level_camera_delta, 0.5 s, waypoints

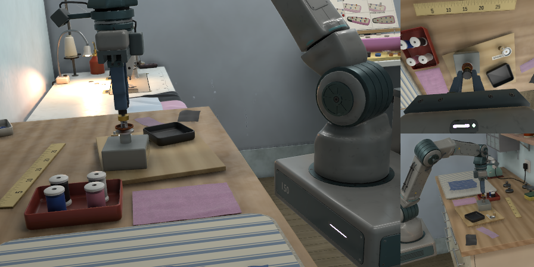R -144 186 816, 0 100 1, -4 -1 100, 21. Camera 310, -1 30 96, 100 5 0

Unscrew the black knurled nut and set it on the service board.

R499499499500454500494
